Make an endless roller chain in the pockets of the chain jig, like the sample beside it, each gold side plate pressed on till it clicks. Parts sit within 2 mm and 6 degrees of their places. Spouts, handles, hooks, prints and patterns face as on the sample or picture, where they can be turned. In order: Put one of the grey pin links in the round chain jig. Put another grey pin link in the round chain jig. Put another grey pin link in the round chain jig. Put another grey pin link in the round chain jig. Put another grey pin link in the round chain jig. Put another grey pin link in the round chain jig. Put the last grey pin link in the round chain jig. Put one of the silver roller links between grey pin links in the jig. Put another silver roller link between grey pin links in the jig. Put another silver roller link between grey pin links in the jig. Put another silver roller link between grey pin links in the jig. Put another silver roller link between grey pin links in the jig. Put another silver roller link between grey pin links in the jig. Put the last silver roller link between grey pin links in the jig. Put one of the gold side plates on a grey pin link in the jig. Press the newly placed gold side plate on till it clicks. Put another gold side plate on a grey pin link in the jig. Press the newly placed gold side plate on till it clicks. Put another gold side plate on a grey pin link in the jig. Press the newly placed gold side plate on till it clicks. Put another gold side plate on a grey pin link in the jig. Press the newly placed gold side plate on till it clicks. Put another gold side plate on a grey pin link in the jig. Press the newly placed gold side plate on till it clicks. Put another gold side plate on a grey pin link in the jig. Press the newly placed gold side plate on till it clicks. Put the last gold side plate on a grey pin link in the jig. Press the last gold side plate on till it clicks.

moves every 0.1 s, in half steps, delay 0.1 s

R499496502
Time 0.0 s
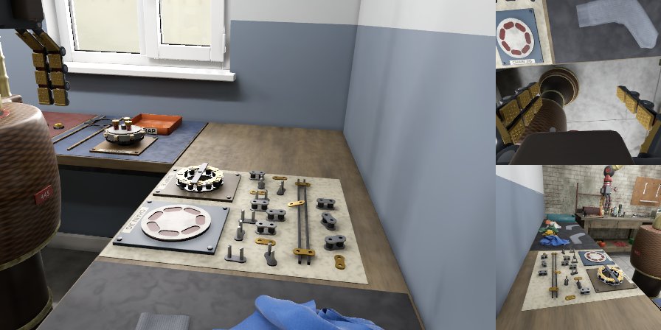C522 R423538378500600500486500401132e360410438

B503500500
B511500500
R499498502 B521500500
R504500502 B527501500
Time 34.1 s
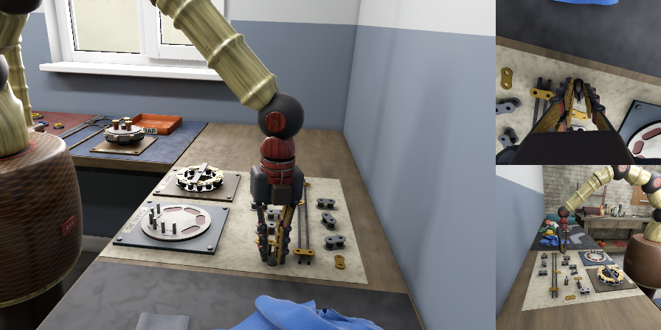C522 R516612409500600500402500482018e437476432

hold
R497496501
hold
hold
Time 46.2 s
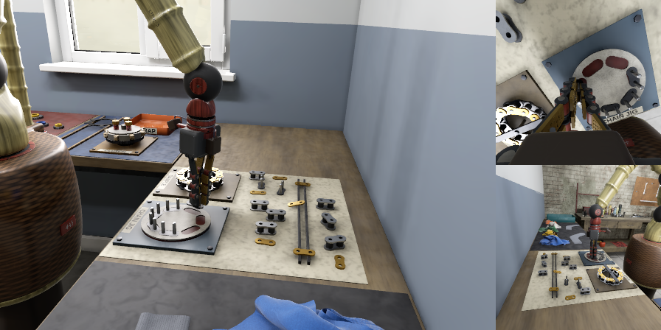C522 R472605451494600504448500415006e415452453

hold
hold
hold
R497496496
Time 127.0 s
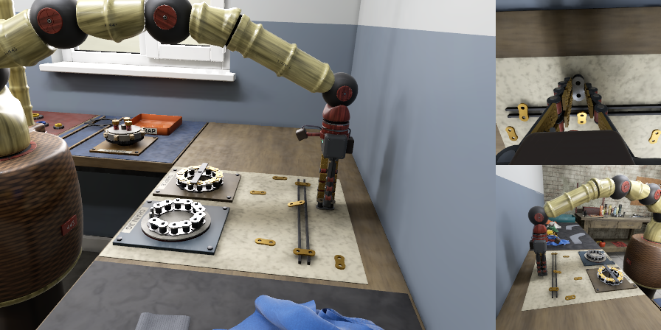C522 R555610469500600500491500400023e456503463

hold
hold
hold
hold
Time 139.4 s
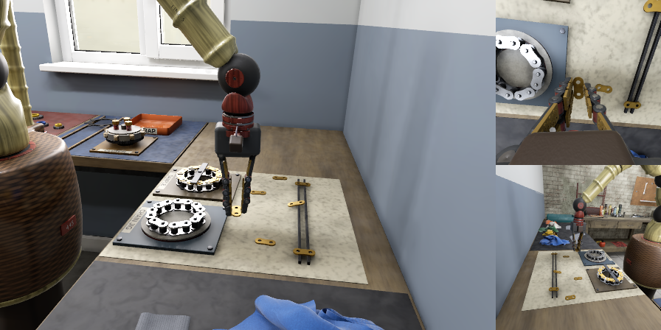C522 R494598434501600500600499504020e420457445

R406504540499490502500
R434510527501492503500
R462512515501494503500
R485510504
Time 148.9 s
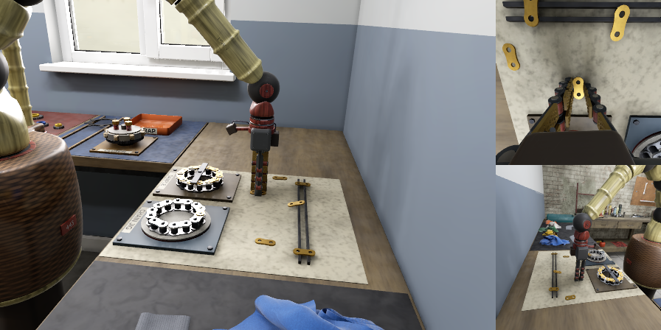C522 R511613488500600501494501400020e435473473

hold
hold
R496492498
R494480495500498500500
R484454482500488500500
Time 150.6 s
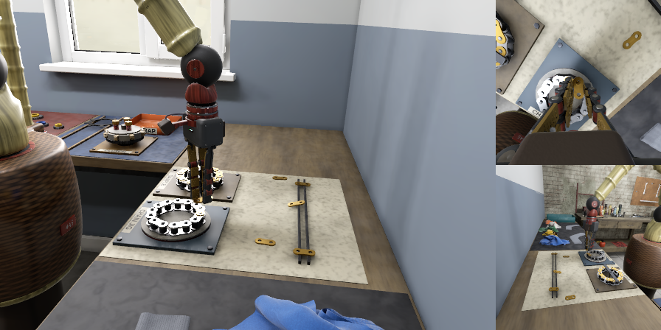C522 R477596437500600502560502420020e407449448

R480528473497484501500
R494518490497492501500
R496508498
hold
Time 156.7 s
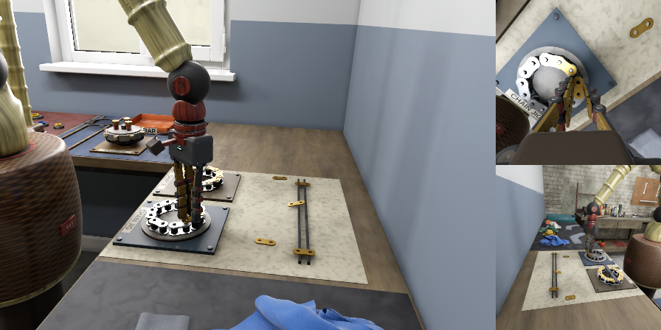C522 R473602430499600500571501429020e409451444

R498496499502500501500
hold
hold
R496502498
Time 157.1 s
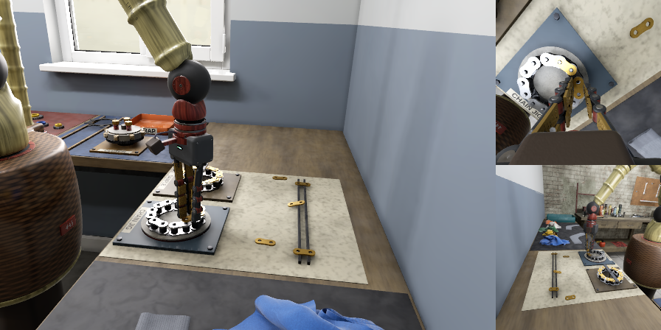C522 R473602430499600501571502429020e409451444

R496508500
R497508501
R500506500
hold
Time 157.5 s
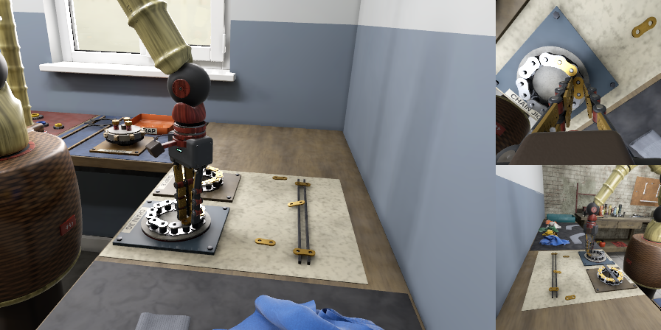C522 R472603431498600501571502429020e410452444

R498500499
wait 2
R498500499500500500510
R498500499500500500507
hold
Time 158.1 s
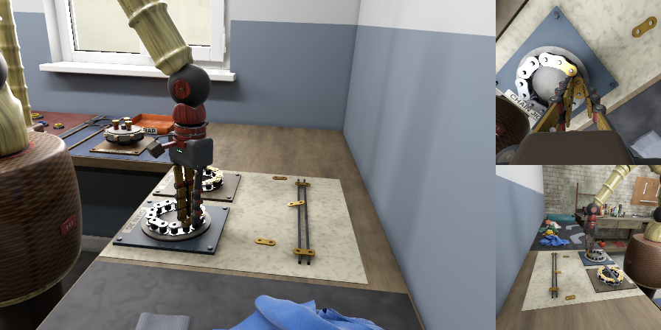C522 R472603430498600501571502429020e410452444

hold
hold
hold
R496494498
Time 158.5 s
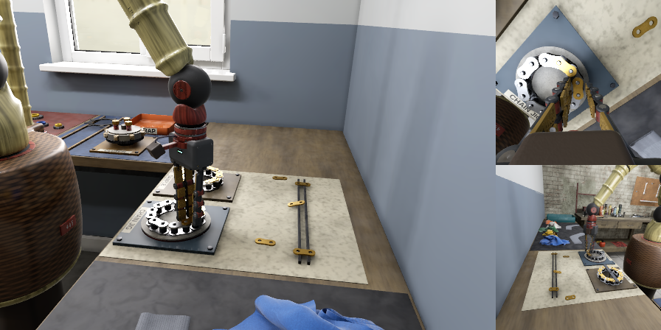C522 R472604430498600501571502429027e410452444

R496488498499500497500
R496486498499500497484
hold
hold
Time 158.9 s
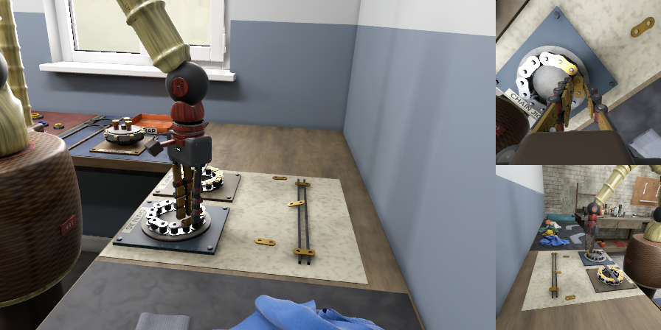C522 R472602430500600500571501429020e409451444

hold
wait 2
R498496499
hold
hold
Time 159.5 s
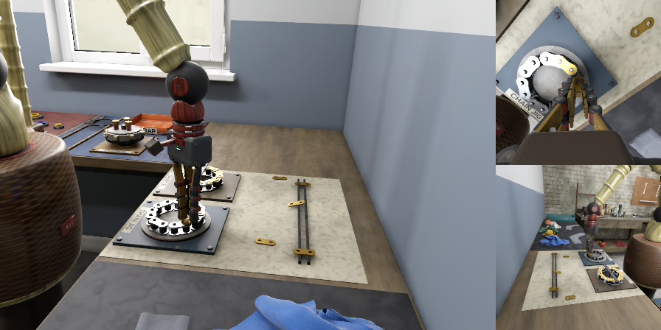C522 R472602430499600500571501429011e409451444

R498502499
R498510499
R496518498
R496524500
R496526500
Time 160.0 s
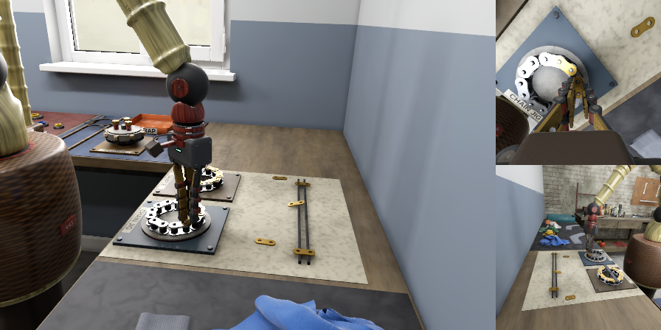C522 R472603430500600500571501429011e409451444

R496526500
hold
hold
R496510498
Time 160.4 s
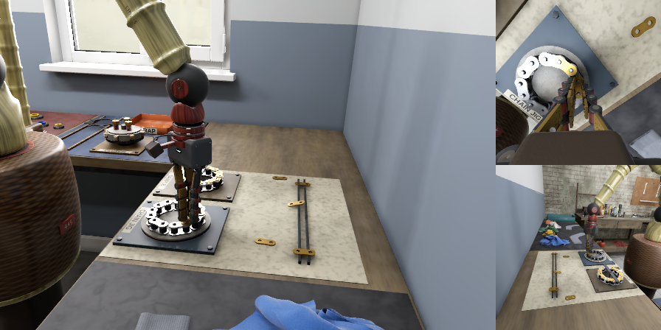C522 R472603430499600500571501429011e410452444

R498496499
R498490499
R498482499
R500466500499508497500
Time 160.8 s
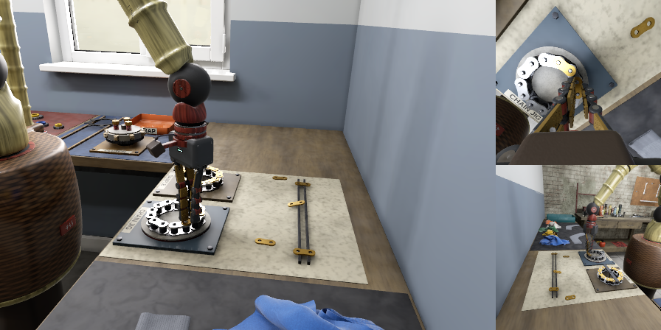C522 R473603430499600501571501429011e410452444

R512452497501520498519
R540458495500538500500
R573476490500556500500
R603502489502566501500
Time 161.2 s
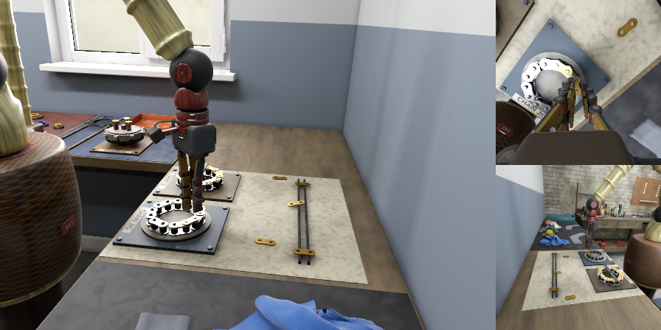C522 R476595430500600500560500420011e407449445

R620520486502570501500
R620538486500570500500
R612546487501568498500
R586544492499562497500
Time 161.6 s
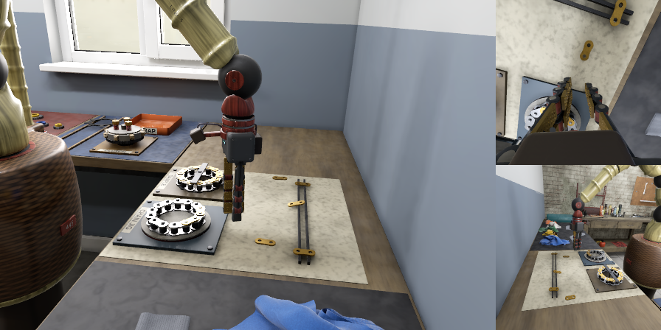C522 R500599427499600501515501401029e423460442

R556538493499552497500
R526522497499532497500
R507510499
R498500499
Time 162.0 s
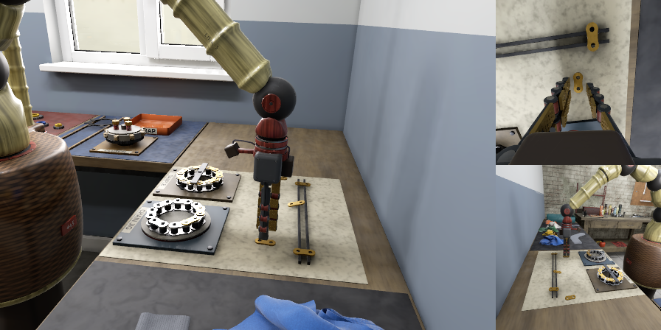C522 R514608426499600501479501402030e434471441

R496500498501500498500
hold
R498498499
hold
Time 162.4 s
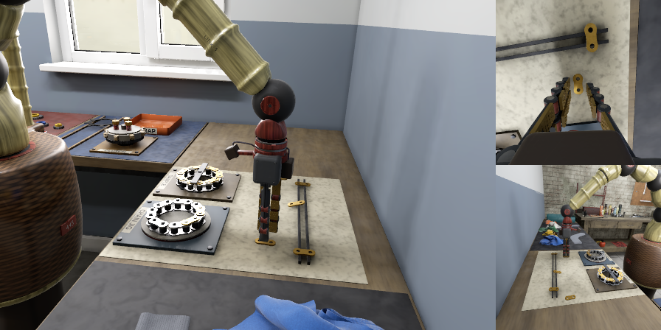C522 R514608426500600501478501403030e434472440

hold
hold
R497496501
hold
hold
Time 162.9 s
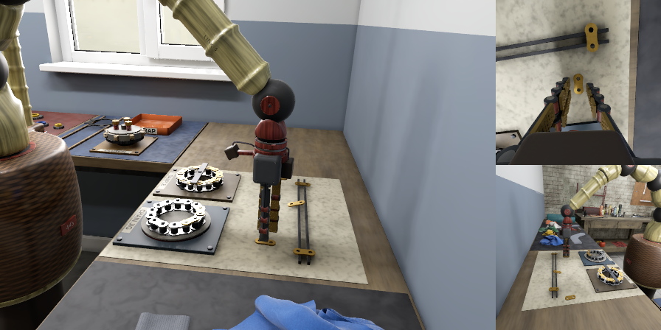C522 R514608426500600501478501402030e434472441

hold
R498510499
R498522499
R496526498
R499516497
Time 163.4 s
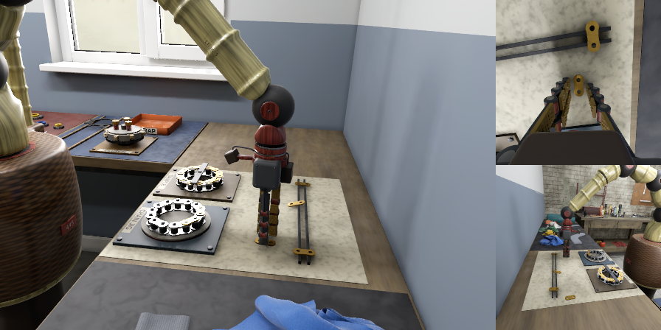C522 R514612426500600501478501402030e435473440

hold
hold
hold
R496500498500500500470
hold
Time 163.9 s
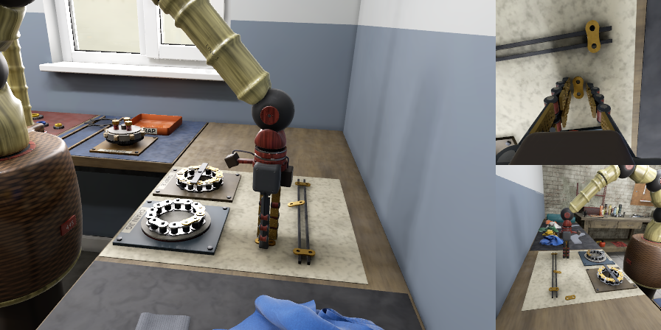C522 R514613426500600501478501402030e436474440

hold
R497500501
hold
hold
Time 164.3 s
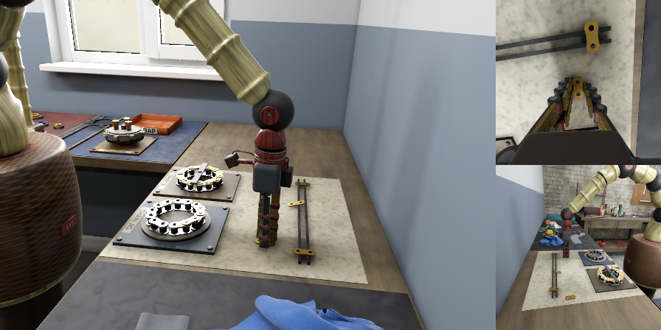C522 R514613426500600501478501402020e436474440

hold
hold
hold
hold
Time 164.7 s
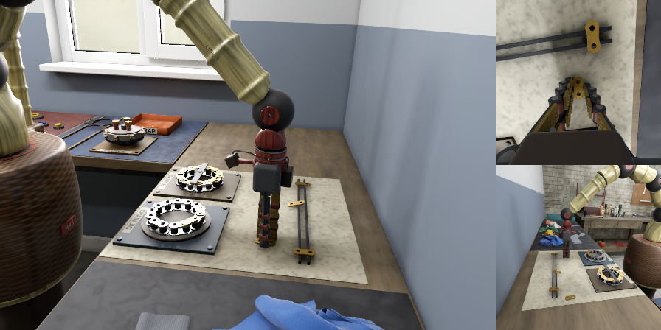C522 R514613426500600501478501402020e436474440

R496492500
R491482500
R478454499501498498500
R459428498500494500500
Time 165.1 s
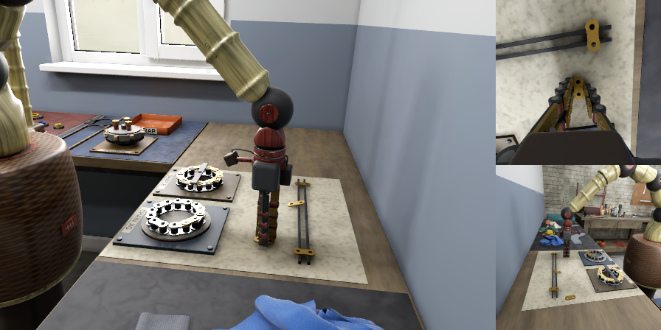C522 R513612426500600501478501402020e435473440

R428416499500494500500
R398424501499494502500
R380448501501492503500
R376472501501492503500
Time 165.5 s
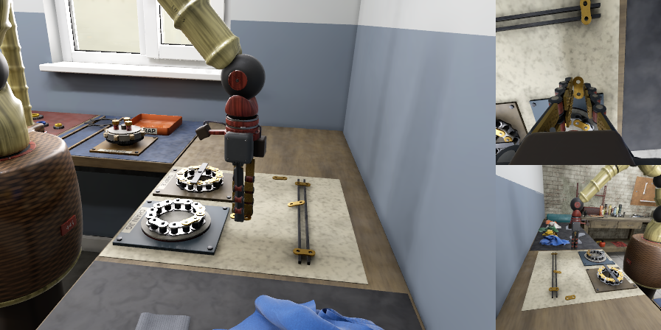C522 R497596426501600500482501402020e422459442

R374492500501492503500
R377502499501494503500
R389514501501494503500
R410522499499494502500
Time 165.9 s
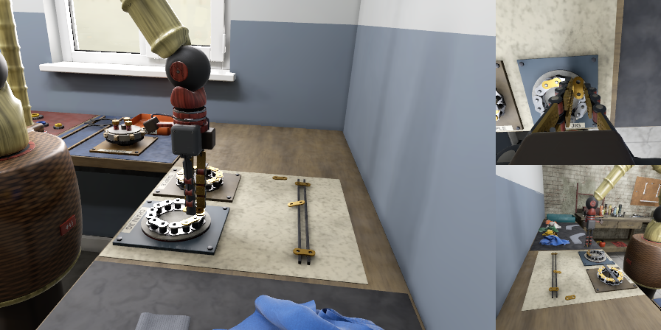C522 R471595426501600501487501401020e405448443

R443526500499494502500
R470524499
R489516499
R496508500
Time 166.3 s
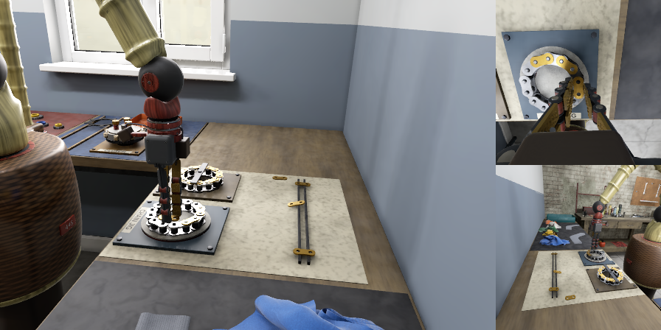C522 R461601426500600501491501400020e401447443

hold
hold
hold
hold
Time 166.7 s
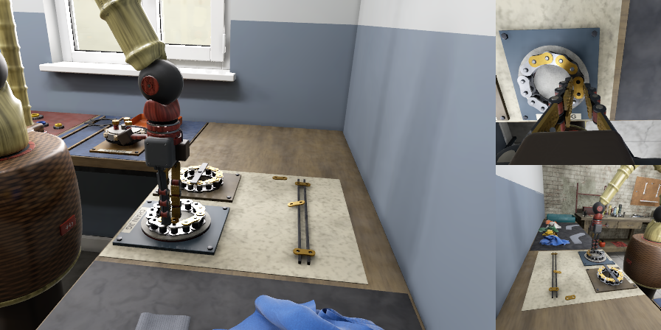C522 R461602426500600501491501400020e402447443

hold
hold
R498498499
R499498497
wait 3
R497500501
R497502501
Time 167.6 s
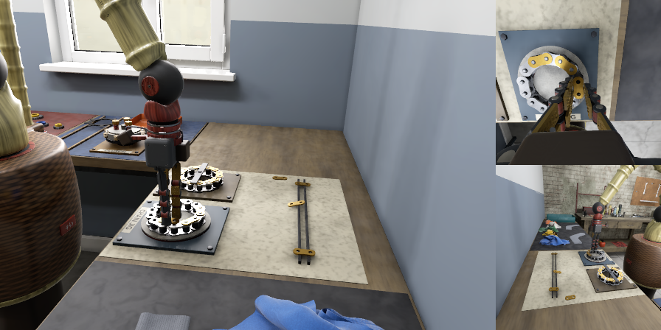C522 R461602426500600501491501400020e402448442

R497504501
R498504499
R498504499
R498504499
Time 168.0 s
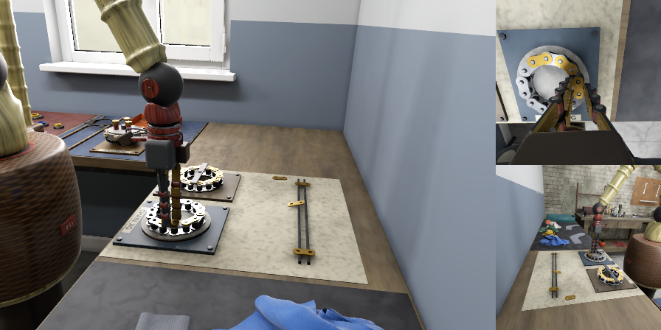C522 R461603426500600501491501400020e402448442

hold
R498504499
hold
hold
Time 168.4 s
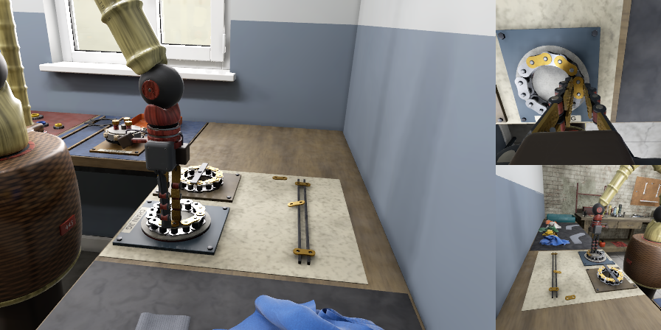C522 R461603426500600501491501400020e403449442

R498496499
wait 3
R498498499500500500510
R498498499500500500507
hold
hold
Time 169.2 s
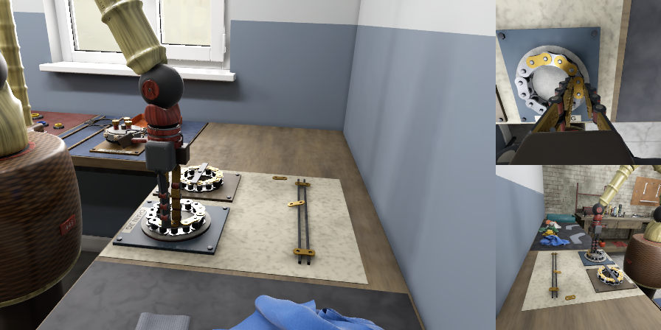C522 R461603426500600501491501400020e403449442

hold
hold
R498494499
R497490501498500499500
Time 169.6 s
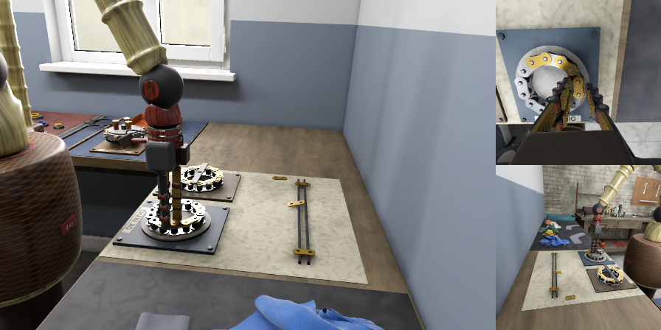C522 R461604426500600501491501400027e403449442

R497488501498500499484
hold
hold
hold
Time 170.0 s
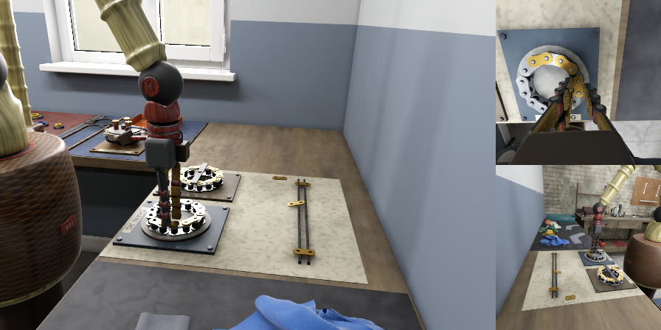C522 R461602426500600500491500400017e402448443

hold
R498496499
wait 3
R496504498
R496510498
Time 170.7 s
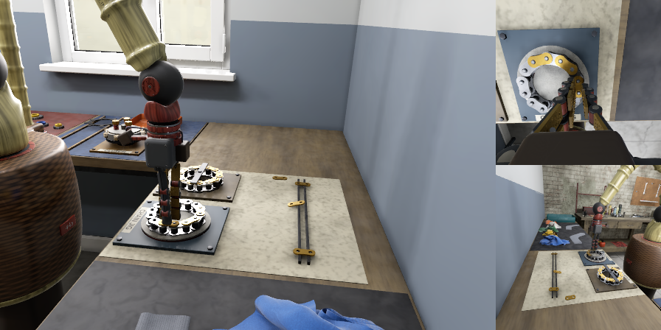C522 R461602426500600500491500400011e402448443

R496518500
R496524500
R496526500
hold
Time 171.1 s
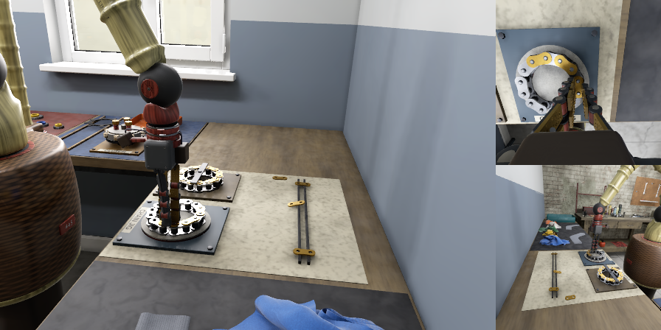C522 R461603426500600500491500400011e403448442

hold
R498510499
R498496499
R498490499
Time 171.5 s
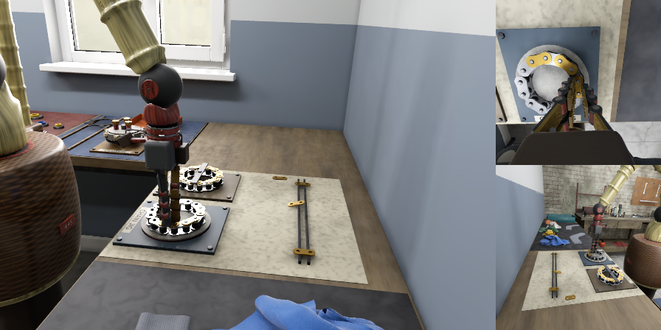C522 R461603426500600500491500400011e403449442

R498484499
R496476500
R500470500
R517476497
